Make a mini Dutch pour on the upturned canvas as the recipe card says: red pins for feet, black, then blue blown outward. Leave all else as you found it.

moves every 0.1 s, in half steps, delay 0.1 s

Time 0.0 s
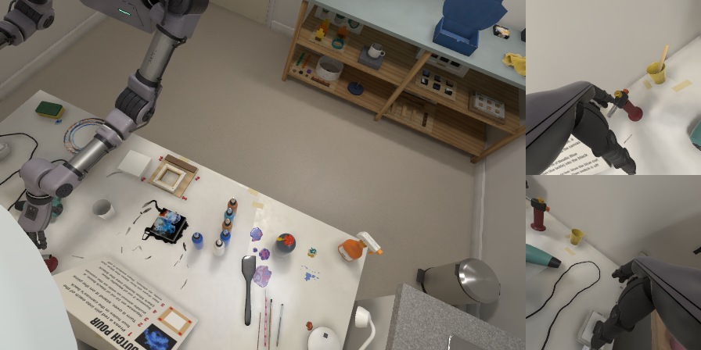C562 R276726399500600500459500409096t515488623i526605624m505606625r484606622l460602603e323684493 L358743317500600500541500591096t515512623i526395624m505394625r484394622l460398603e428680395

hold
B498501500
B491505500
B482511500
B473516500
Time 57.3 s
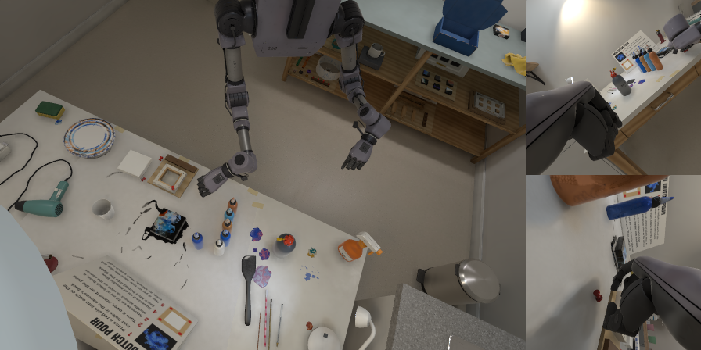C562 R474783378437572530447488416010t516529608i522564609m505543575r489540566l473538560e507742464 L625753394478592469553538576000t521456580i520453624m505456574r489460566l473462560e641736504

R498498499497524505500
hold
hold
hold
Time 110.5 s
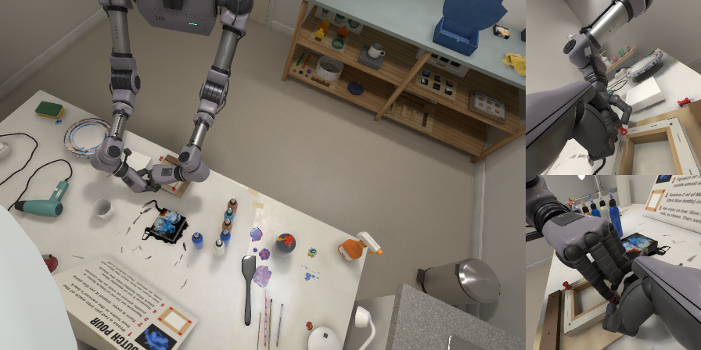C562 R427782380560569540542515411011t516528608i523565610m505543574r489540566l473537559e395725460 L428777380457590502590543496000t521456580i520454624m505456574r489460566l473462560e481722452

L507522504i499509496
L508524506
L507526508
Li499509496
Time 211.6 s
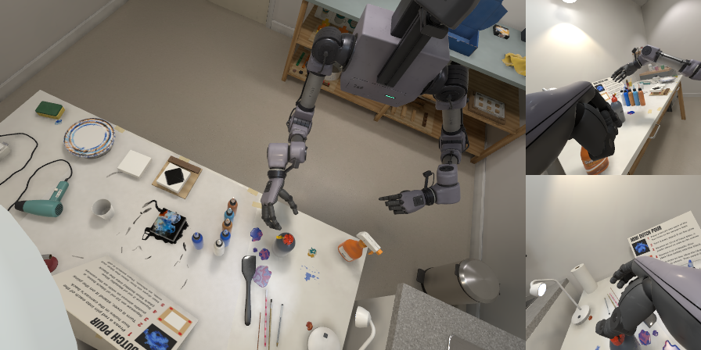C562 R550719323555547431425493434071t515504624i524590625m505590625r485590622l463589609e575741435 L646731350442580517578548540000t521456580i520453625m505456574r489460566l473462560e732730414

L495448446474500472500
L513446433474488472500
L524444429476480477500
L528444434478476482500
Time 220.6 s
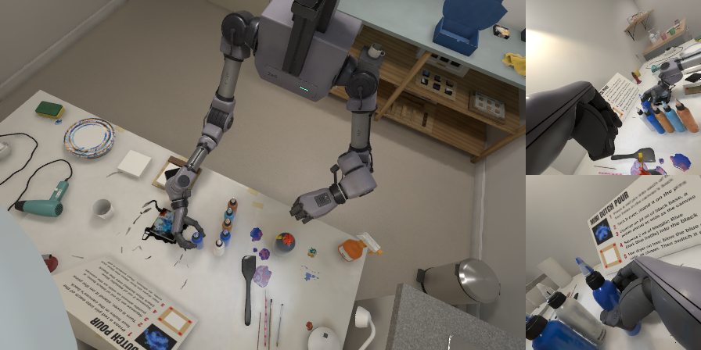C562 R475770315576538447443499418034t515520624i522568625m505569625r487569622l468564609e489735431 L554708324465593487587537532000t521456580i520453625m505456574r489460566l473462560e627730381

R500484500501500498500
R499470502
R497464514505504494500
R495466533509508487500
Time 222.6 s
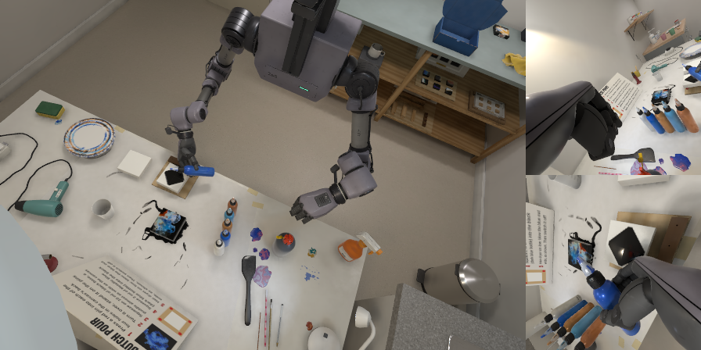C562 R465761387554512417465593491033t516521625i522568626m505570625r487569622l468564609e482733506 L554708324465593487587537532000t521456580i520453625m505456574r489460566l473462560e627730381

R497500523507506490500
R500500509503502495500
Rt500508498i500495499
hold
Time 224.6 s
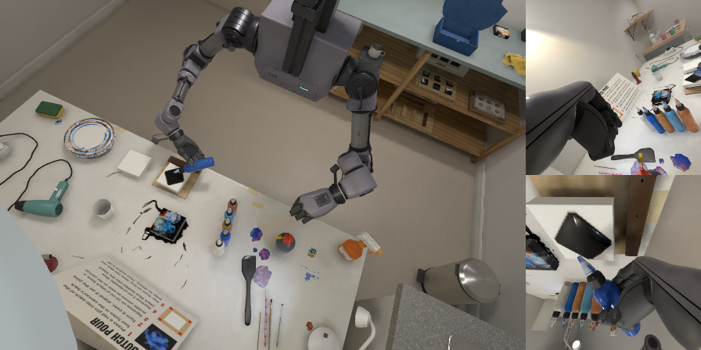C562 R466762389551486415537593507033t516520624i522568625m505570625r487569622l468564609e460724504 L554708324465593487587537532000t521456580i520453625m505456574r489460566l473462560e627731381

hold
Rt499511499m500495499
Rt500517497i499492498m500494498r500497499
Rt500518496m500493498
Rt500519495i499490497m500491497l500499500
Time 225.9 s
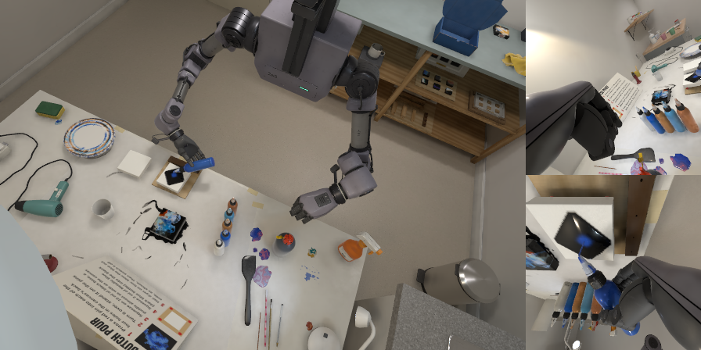C562 R466762389551486415537593507032t515521624i522567625m505569625r487569622l469563609e460724504 L554708324465593487587537532000t521456580i520453625m505456574r489460566l473462560e627730381

hold
Rt501516496i499492498m500493498
Rt501514498i500493499r500498500
Rt501513498i500494499
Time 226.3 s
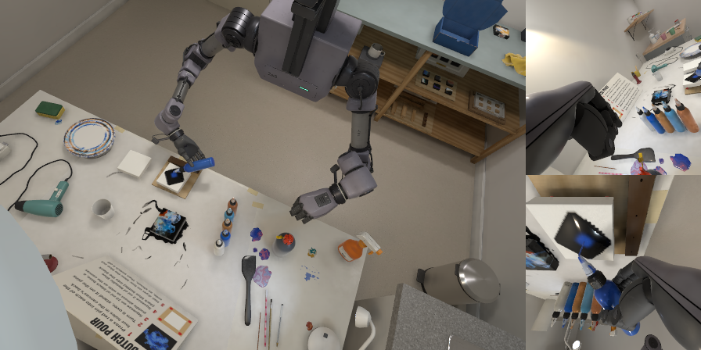C562 R466762389551486415537593507032t515521624i522567625m505569625r487569622l469563609e460724504 L554708324465593487587537532000t521456580i520453625m505456574r489460566l473462560e627730381

Rt501512498m500494498
R500500500499500502500t500512498i500495499
R500498500499500506500t500511498m500494499
R498496499497500514500
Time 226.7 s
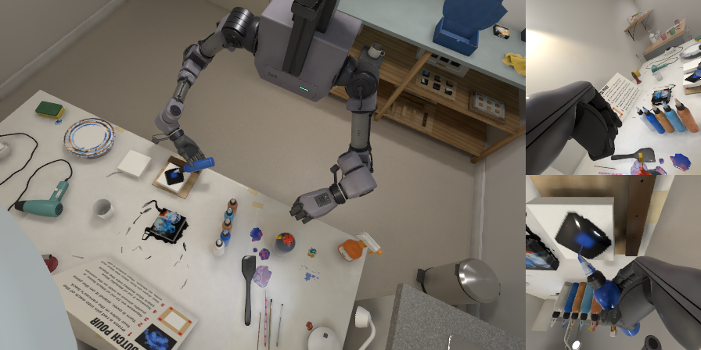C562 R466762389551487415535594507033t515521625i522567626m505569625r487569622l469563609e461724504 L554708324465593487587537532000t521456580i520453625m505456574r489460566l473462560e627730381

R498496499495500524500t500510498
R498496499492500534500
R498496499493500541500
R498494499491500545500
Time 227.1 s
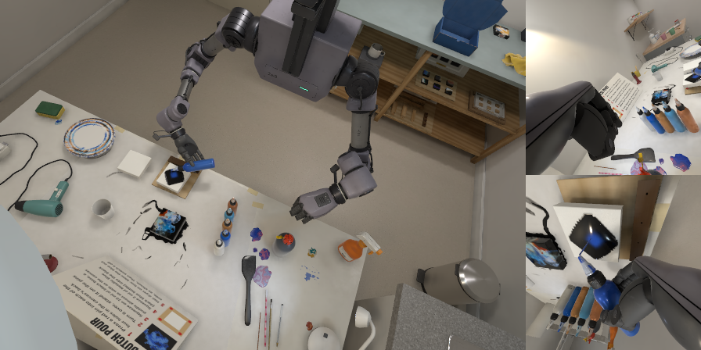C562 R466761389554496416511599502033t515520624i522567626m505569626r487569622l469563609e464725507 L554708324465593487587537532000t521456580i520453625m505456574r489460566l473462560e627730381

R498494499491502545500
R498494499490502542500
R498494499491500540500
R498496499494500530500
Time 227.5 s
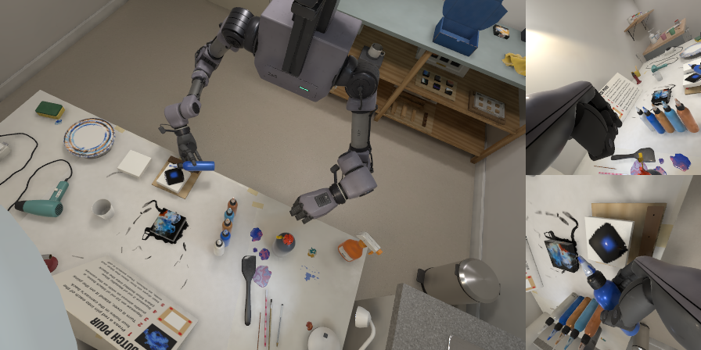C562 R465761388553509416478597496033t515520624i522567626m505569626r487569622l469563609e475729508 L554708324465593487587537532000t521456580i520453625m505456574r489460566l473462560e627730381

R498498499496502518500
R500498500498502508500
hold
hold
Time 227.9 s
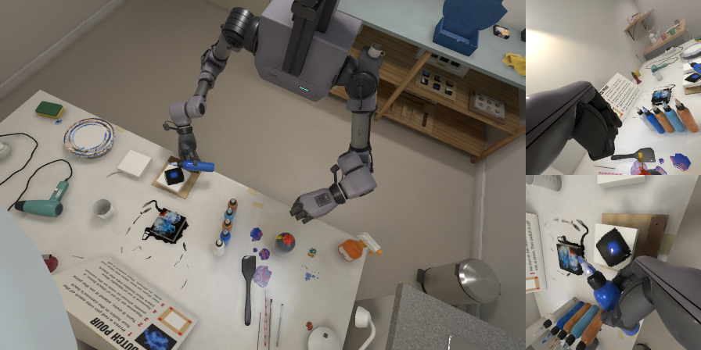C562 R465760388552512415469595495033t515520624i522567626m505569626r487569622l469563609e479731508 L554708324465593487587537532000t521456580i520453625m505456574r489460566l473462560e627730381

hold
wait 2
R501502498
hold
hold
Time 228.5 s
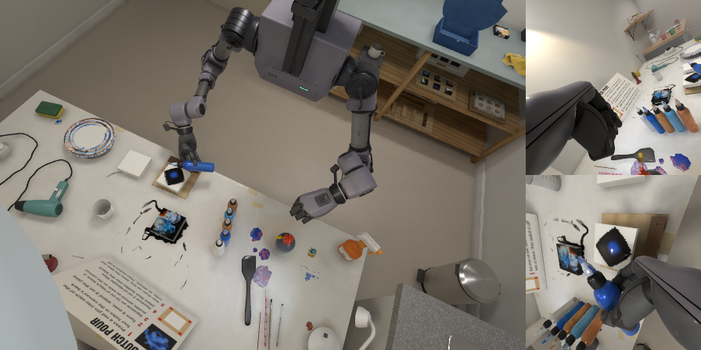C562 R465761388552512415470595495033t515520624i522567626m505569626r487569622l469563609e480731508 L554708324465593487587537532000t521456580i520453625m505456574r489460566l473462560e627731381

hold
R503498486496496507500
R504498469491492513500
R508500444485486522500
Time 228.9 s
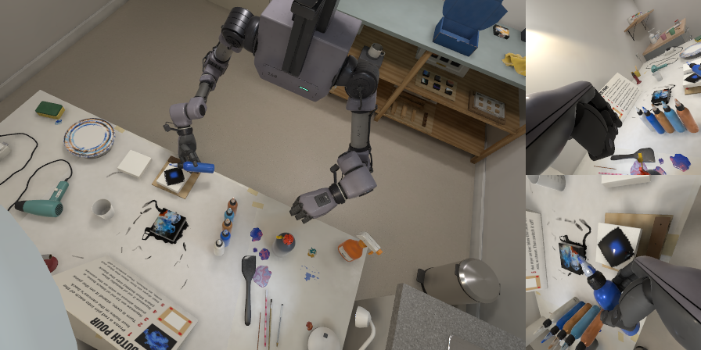C562 R465761385554512416465593491033t515520624i522567626m505569626r487569622l469563609e483734504 L554708324465593487587537532000t521456580i520453625m505456574r489460566l473462560e627731381

R508500424480480532500
R512498412476478535500
R513498406474476539500
R513498406474476539500
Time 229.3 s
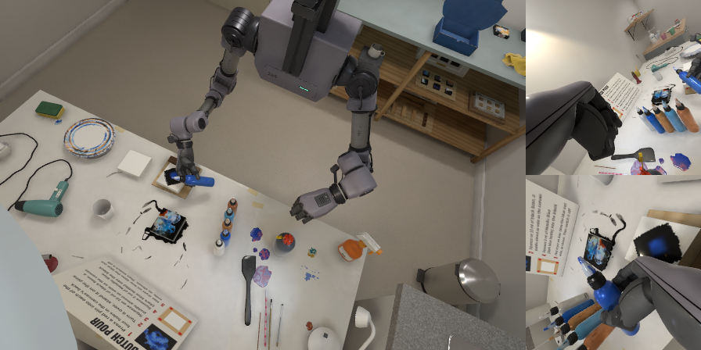C562 R468761367564513424446578468033t515520624i522567626m505569626r487569622l469563609e493742483 L554708324465593487587537532000t521456580i520453625m505456574r489460566l473462560e627731381

R513498406474476539500
R510498407476476540500
R510496407475476541500
R512496408474476539500
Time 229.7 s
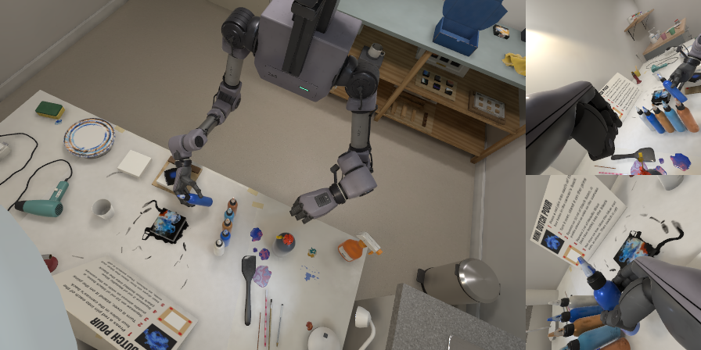C562 R471760347573520434435551444033t515520624i522567625m505569626r487569622l469563609e497744462 L554708324465593487587537532000t521456580i520453625m505456574r489460566l473462560e627731381

R513498406474476539500
R513498406474478539500t502511499i500496499m500494498
R512498408474478539500
R510502416477478538500
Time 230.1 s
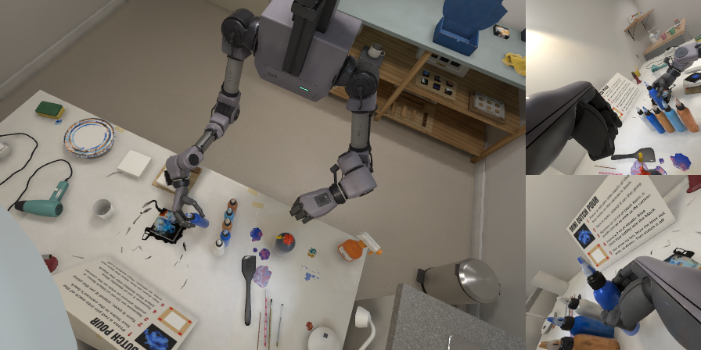C562 R474760326577530443437519425033t516520625i522567625m505569626r487568622l469563609e495740443 L554708324465593487587537532000t521456580i520453625m505456574r489460566l473462560e627731381

R508508430481482531500
R505520453488490521500
R501530476494494513500
R499530493497498505500
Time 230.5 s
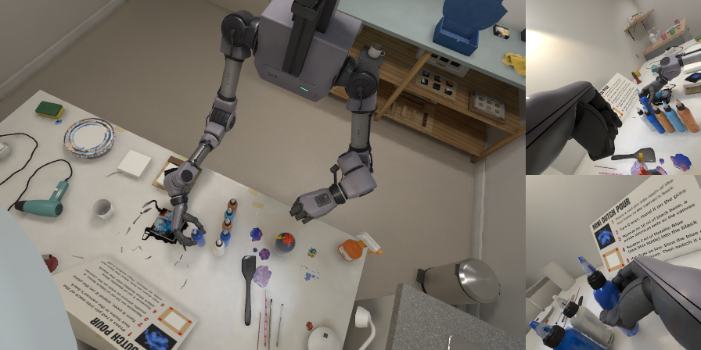C562 R476764315577538448444500417033t516520625i522567625m505569626r487568622l469563609e491735432 L554708324465593487587537532000t521456580i520453625m505456574r489460566l473462560e627731381

R498522499
R497510501
hold
hold
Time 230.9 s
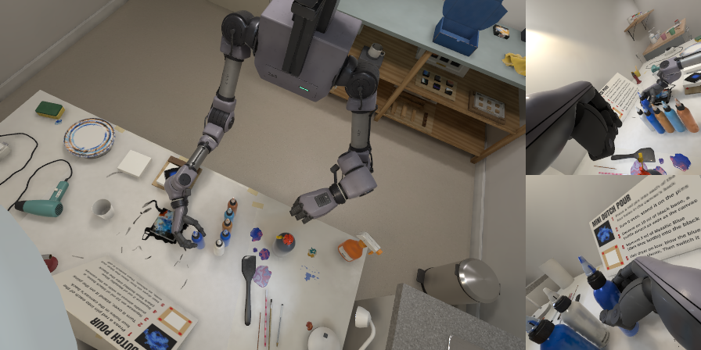C562 R475767315576538447443499418033t516520625i522567625m505569626r487568622l469563609e490735432 L554708324465593487587537532000t521456580i520453625m505456574r489460566l473462560e627730381

Rt500511498
R500502500
R500506500
R500508500
R500510500
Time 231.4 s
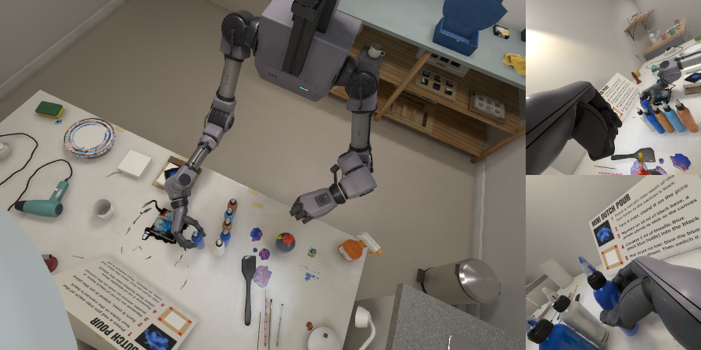C562 R475768315576538447443500418033t516520625i522567625m505569626r487568622l469563609e490735431 L554708324465593487587537532000t521456580i520453625m505456574r489460566l473462560e627730381

R501510498
R501512498
R500512500
R500500500
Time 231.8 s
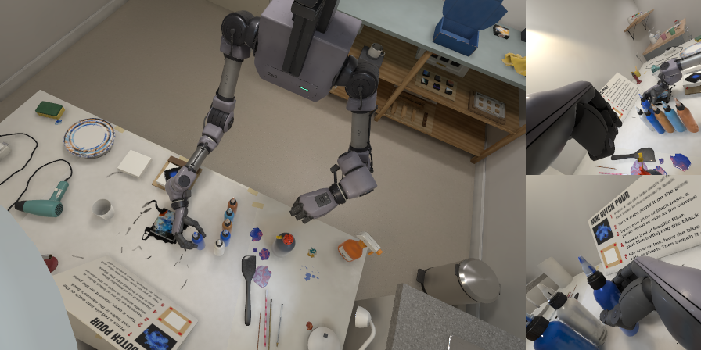C562 R476770315576538447443499418033t516520625i522567625m505569626r487568622l469563609e489735431 L554708324465593487587537532000t521456580i520453625m505456574r489460566l473462560e627730381

hold
hold
hold
hold
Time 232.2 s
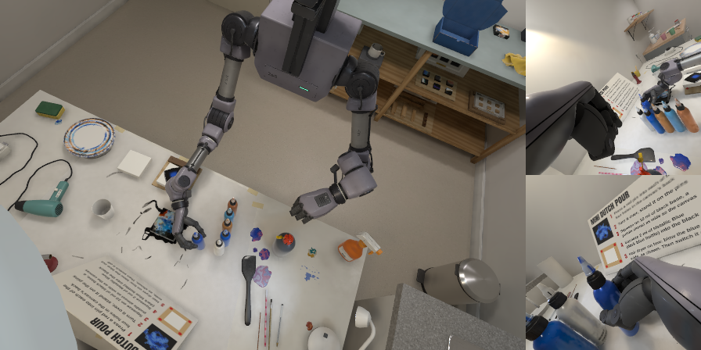C562 R476770315576538447443499418033t516520625i522567625m505568625r487568622l469563609e490735431 L554708324465593487587537532000t521456580i520453625m505456574r489460566l473462560e627731381

hold
Rt499510498i500497499m500495498
Rt500504499i500499499m500498499r500499500
Rt501500500i500501500m500501500r500501500
Rt500499500l500501500
Ri500501500m500501500r500501500
Rt500499500i500501500m500501500r500501500l500502500
Rt500498500i500502500m500502500r500503500l499503500
Rt500495500i501507500m500506500r499507500l498507500
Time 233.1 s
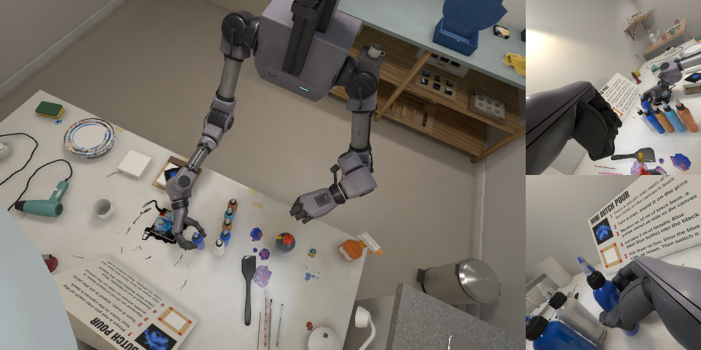C562 R476770315576538447443500418037t516517625i522569625m505571625r487569622l468564609e490735431 L554708324465593487587537532000t521456580i520453625m505456574r489460566l473462560e627730381

Rt499494500i501510500m500509500r499510500l498511500
Rt499493500i501512500m500511500r499511500l497513500
Rt499492500i501511500m500511500r499511500l497515500
Rt500493500i501509500m500509500r499509500
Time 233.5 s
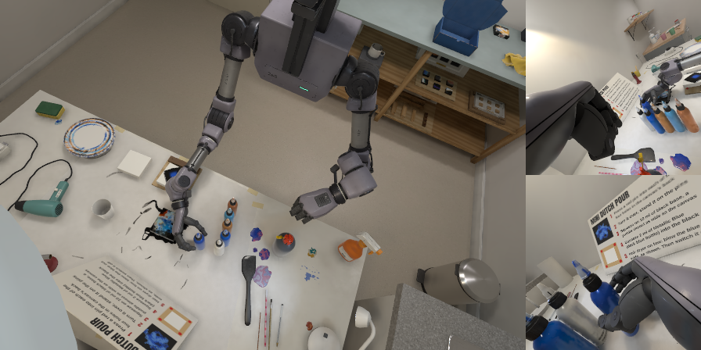C562 R476770315576538447443500418056t515510625i524581625m505582626r486581622l465578609e490735431 L554708324465593487587537532000t521456580i520453625m505456574r489460566l473462560e627730381

hold
Rt500499500
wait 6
R499500502
R496498503
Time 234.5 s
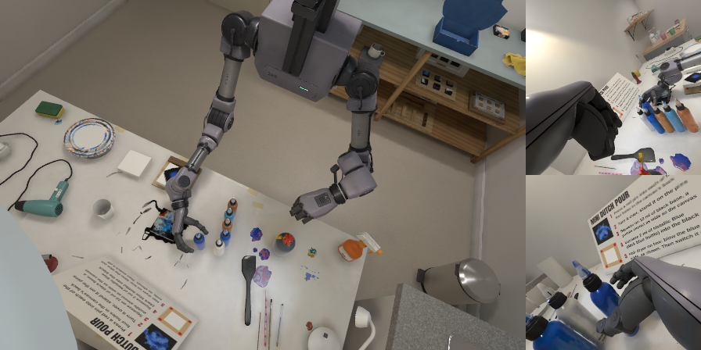C562 R476770315576538447443500418068t515505625i524588625m505589626r486588622l464586609e490735431 L554708324465593487587537532000t521456580i520453625m505456574r489460566l473462560e627730381

R493496505
R483492512
R475488519
R467484522
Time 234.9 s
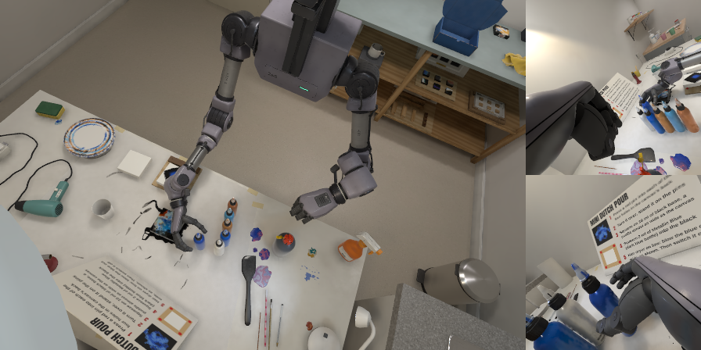C562 R473769317576538447443500418068t515505625i524588625m505589626r486588622l464586609e488736433 L554708324465593487587537532000t521456580i520453625m505456574r489460566l473462560e627730381

R461480525
R467482522
R479488516
R489494508
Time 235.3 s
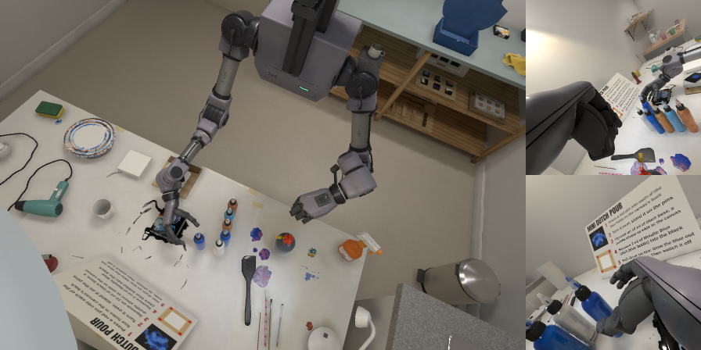C562 R466765322576538447443500418068t515505625i524588625m505589626r486588622l464586609e484736438 L554708324465593487587537532000t521456580i520453625m505456574r489460566l473462560e627730381

hold
hold
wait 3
R498500499
hold
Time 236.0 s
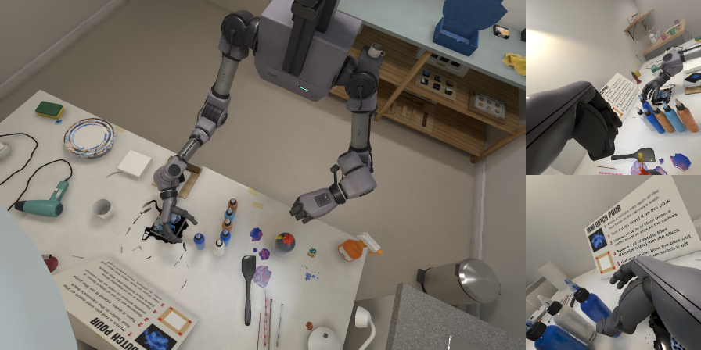C562 R465765322576538447443500418068t515505625i524588625m505589626r486588622l464586609e483736438 L554708324465593487587537532000t521456580i520453625m505456574r489460566l473462560e627730381

hold
hold
R488498507500498504500t500496500i500504500m500504500r500504500l499503500
R472496515503496513500t500492500i501508500m500507500r499508500l499506499
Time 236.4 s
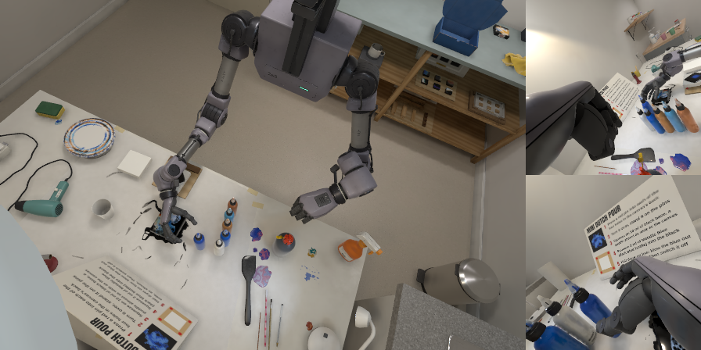C562 R464765323576539448444499417070t515504625i524589625m505590626r485589622l463587609e482736438 L554708324465593487587537532000t521456580i520453625m505456574r489460566l473462560e627730381

R450494525506492521500t500491500i501509500m500509500r499509500l498507498
R435494533508490529500l499507497
R422492540510490534500
R415492545510488538500
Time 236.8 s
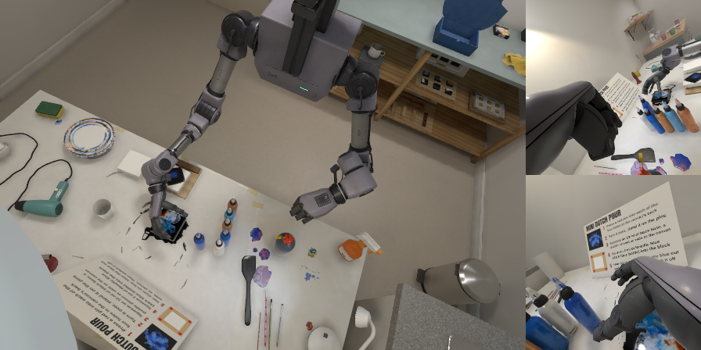C562 R450764330569556455450493414088t515495625i525598625m505598626r485598622l462594607e474734441 L554708324465593487587537532000t521456580i520453625m505456574r489460566l473462560e627730381

R414492544510488538500
R414490543511488537500
R416490544511488537500
R416492544510488538500
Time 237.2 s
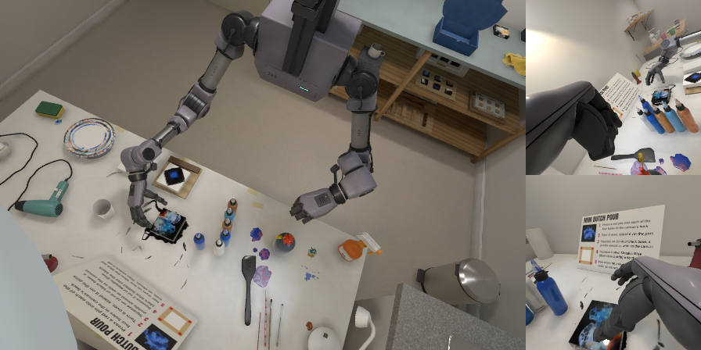C562 R431763340554577466461487409088t515495625i525598625m505598626r485598622l462594607e462730445 L554708324465593487587537532000t521456580i520453625m505456574r489460566l473462560e627730381

R422494540509488536500
R431494537509490531500
R448496528506492523500
R467498517504494515500
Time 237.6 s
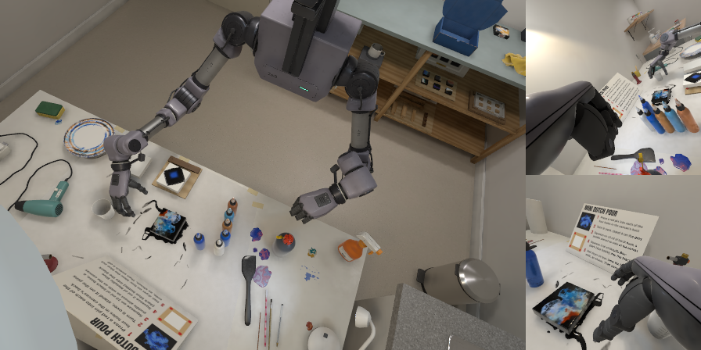C562 R415762349537590475471485405088t515495625i525598625m505598626r485598622l462594607e455726447 L554708324465593487587537532000t521456580i520453625m505456574r489460566l473462560e627730381

R485500508503498508500
hold
R500500500
hold
hold
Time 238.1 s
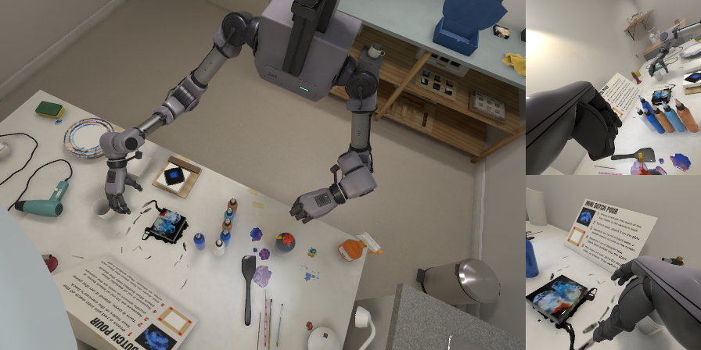C562 R413762350533591476473485405088t515495625i525598625m505598626r485598622l462595607e454726447 L554708324465593487587537532000t521456580i520453625m505456574r489460566l473462560e627730381

B501495501
B503487503
B504478504
B506469506
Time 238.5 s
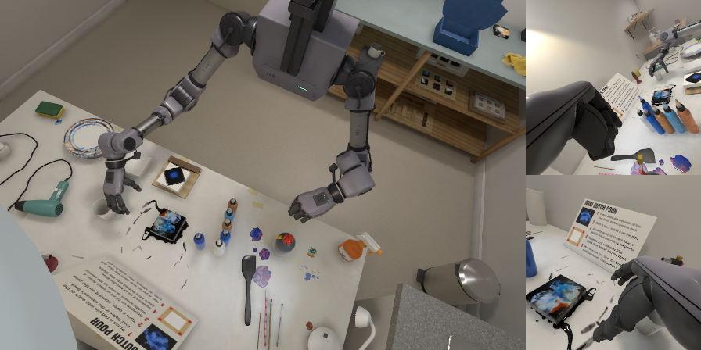C562 R410762350534591477474485405088t515495625i525598625m505598626r485598622l462595607e449726447 L550708325465593487587537533000t521456580i520453625m505456574r489460566l473462560e623730382

B508460508
B510453510
B511448511
B512443511
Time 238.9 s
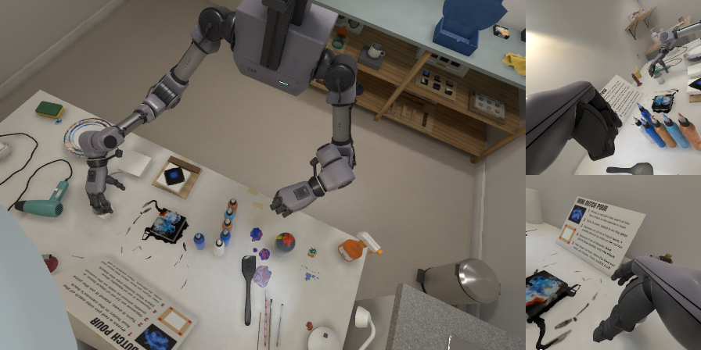C562 R392762350534591478476485404088t515495625i525598625m505598626r485598622l462595607e429726449 L534708329466593486586537535000t521456580i520453625m505456574r489460566l473462560e605730389

B512439512
R500500500 B513434513
B514432514
B514433514
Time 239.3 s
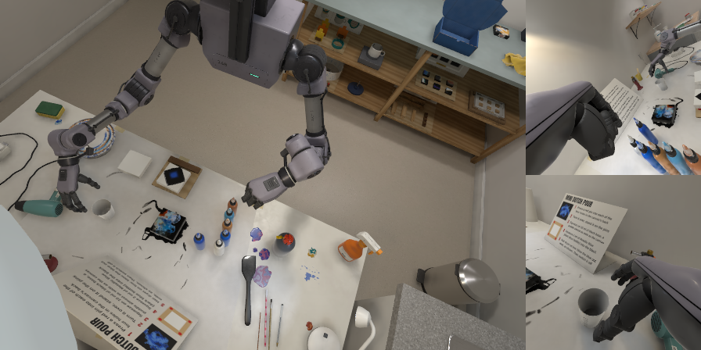C562 R368762350535591479480486403088t515495625i525598625m505598626r485598622l462595607e402726450 L510708335466593484584537539000t521456580i520453625m505456574r489460566l473462560e579730397

B514434514
B514435513
B513439512
B512443511
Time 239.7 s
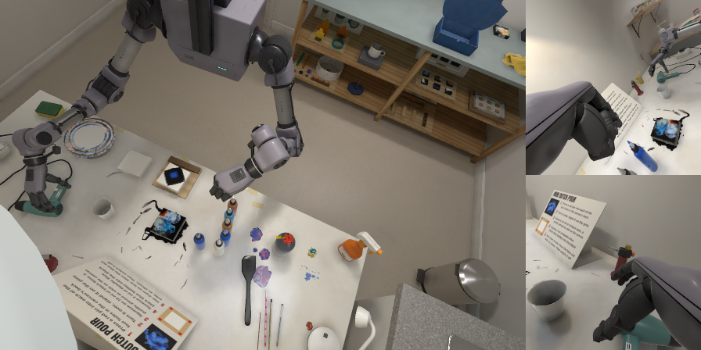C562 R344762349536591481484485402088t515495625i525598625m505598626r485598622l462595607e374726450 L487708339467593483583537542000t521456580i520453625m505456574r489460566l473462560e553730404

B511449510
B509456509
B507464508
B506472506
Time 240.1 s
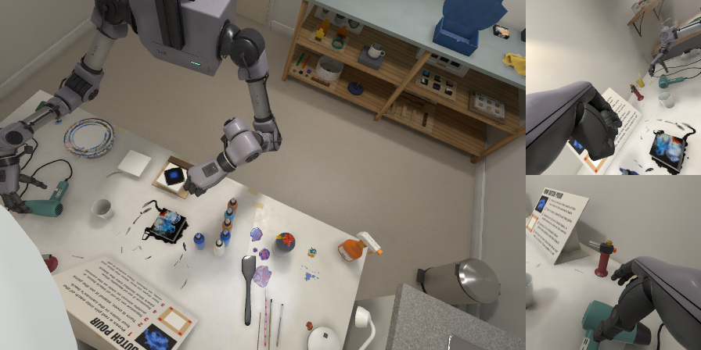C562 R327762347537591482487485402088t515495625i525598625m505598626r485598622l462595607e354726449 L470708342467593482581537544000t521456580i520453625m505456574r489460566l473462560e535731408

B504480504
B502489502
hold
hold
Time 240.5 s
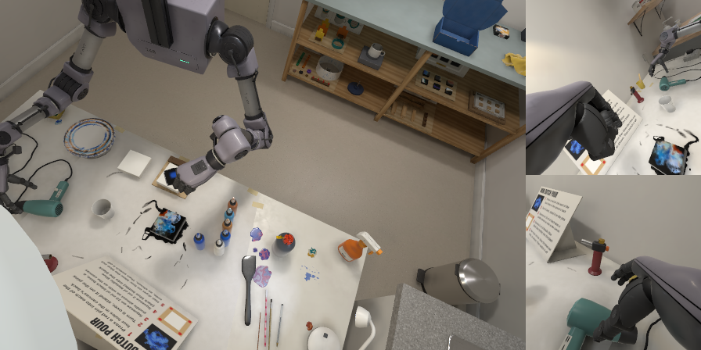C562 R322762347537591482488485402088t515495625i525598625m505598626r485598622l462595607e348726449 L465708342468593482581537545000t521456580i520453625m505456574r489460566l473462560e529731409

hold
hold
hold
R500504500
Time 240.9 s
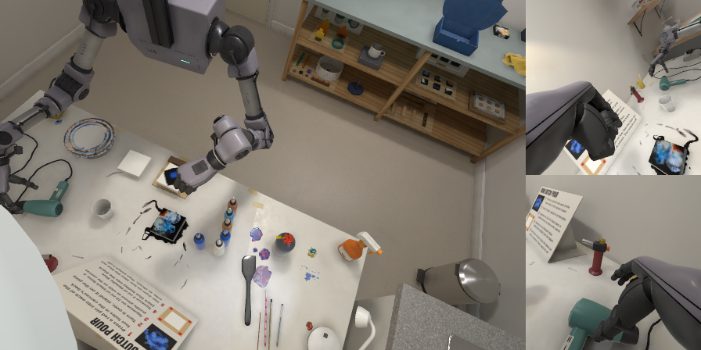C562 R323762347537591482487485402088t515495625i525598625m505598626r485598622l462595607e349726449 L466708342468593482581537545000t521456580i520453625m505456574r489460566l473462560e530730409

R498510499
R498512499
R498510499
R498506499
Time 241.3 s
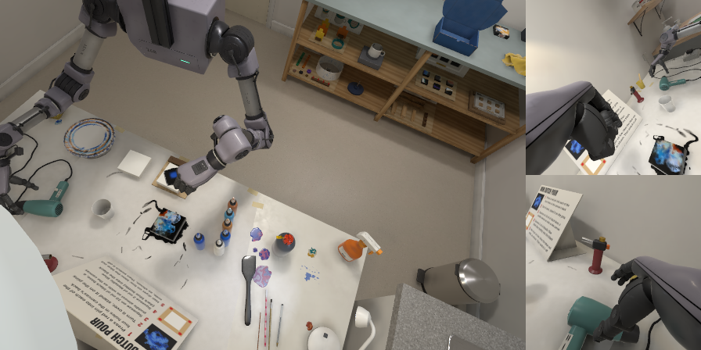C562 R323764347537591482487485402088t515495625i525598625m505598626r485598622l462595607e349726448 L466708342468593482581537545000t521456580i520453625m505456574r489460566l473462560e529730409

hold
hold
hold
R499508502
R502518501
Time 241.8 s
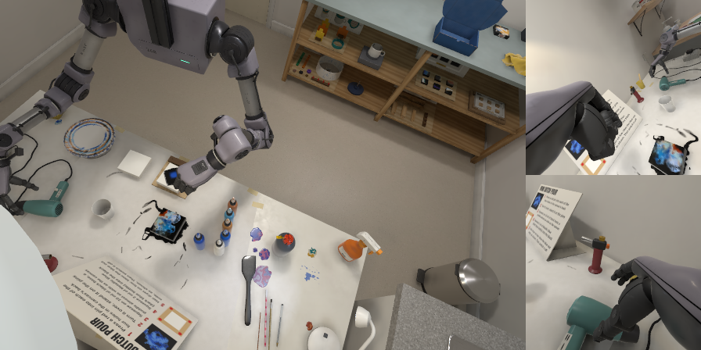C562 R322764346537591482487485402088t515495625i525598625m505598626r485598622l462595607e349726448 L466708342468593482581537545000t521456580i520453625m505456574r489460566l473462560e529730409

R502532501500498500500
R502546501
R500552500
R500554500
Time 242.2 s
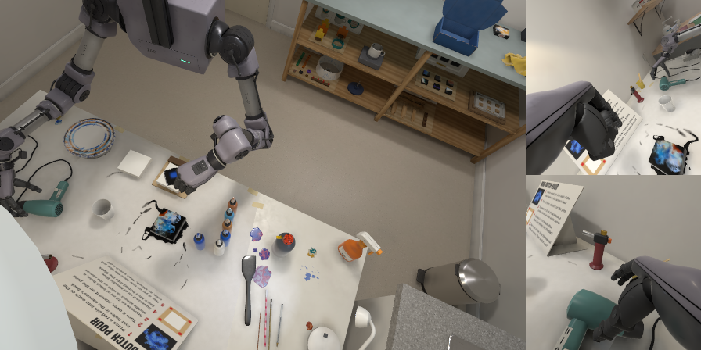C562 R323773347537591482488485402088t515495625i525598625m505598626r485598622l462595607e350726446 L466708342468593482581537545000t521456580i520453625m505456574r489460566l473462560e529731409

R500546500
R500536500
R500524500
R500514500
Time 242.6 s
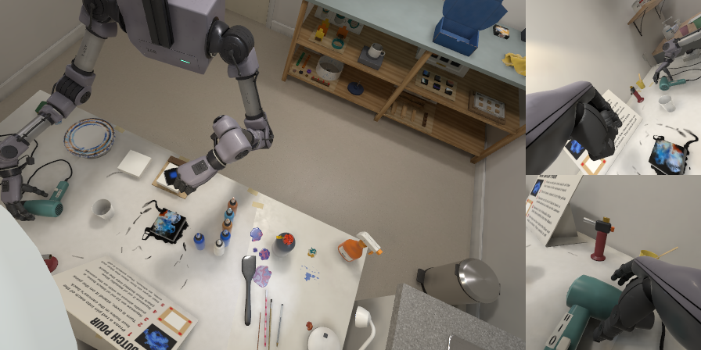C562 R323782347537591482488485402088t515495625i525598625m505598626r485598622l462595607e352725444 L466708342468593482581537545000t521456580i520453625m505456574r489460566l473462560e529731409

R500506500
hold
hold
Rt500501500i500496500m500497500r500498499l501496501
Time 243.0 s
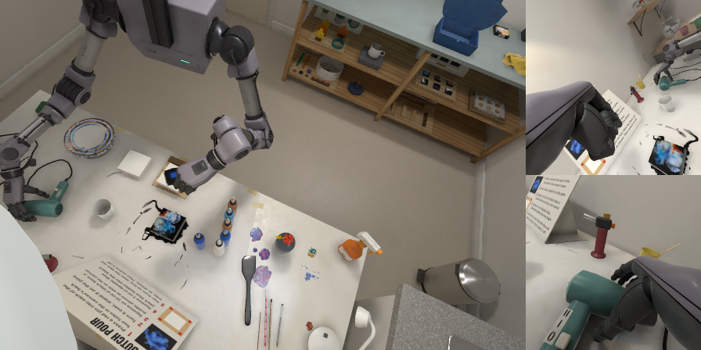C562 R323783347537591482488485402088t515495625i525598625m505598626r485598622l462595607e352725444 L466708342468593482581537545000t521456580i520453625m505456574r489460566l473462560e529730409

Rt500503500i500495500m500496500r500497499l501495502
Ri500495500m500496500r500496500l501495502
Rt500502500i500495500m500496500r501494500l501496501
Rt500502500i500495500m500495500l501496500
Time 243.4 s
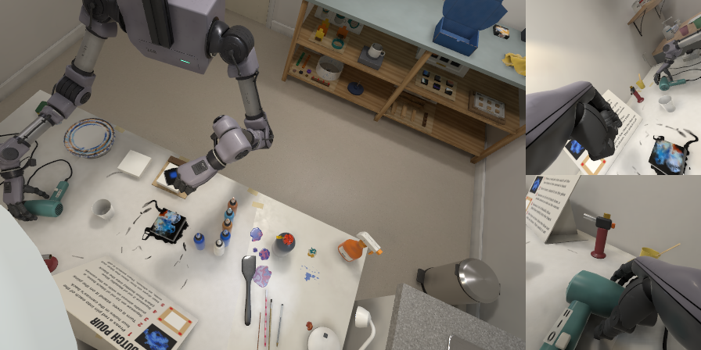C562 R323783347537591482488485402079t515498625i525592625m505594626r485593622l463588609e352725444 L466708342468593482581537545000t521456580i520453625m505456574r489460566l473462560e529730409

Ri500495500m500495500r500495500l501496500
Rt500502499i500495500m500495500r500495500l501496500
Rt500502499i500495500m500495500r500495500l501495500
Rt500503500i500495500m500495500r500495500
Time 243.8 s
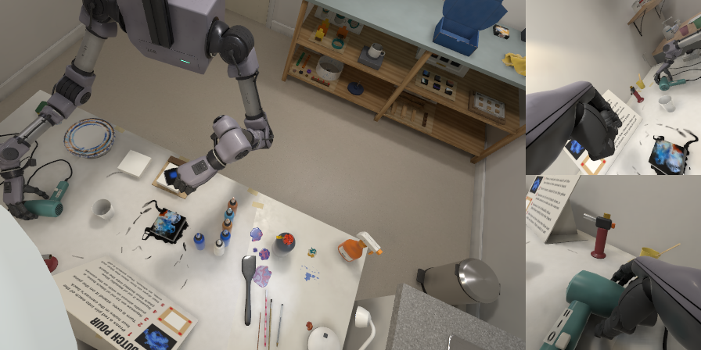C562 R323783347537591482488485402070t515501624i524585625m505587626r486586621l465581610e352725444 L466708342468593482581537545000t521456580i520453625m505456574r489460566l473462560e529730409

Rt500505500i500499500m500495500r500495500l501496500
Rt500505500i500501500m500495500r500495500l501496500
Rt500504500i500501500m500495500r500495500l501496500
Rt500505500m500495500r500495500l501496500
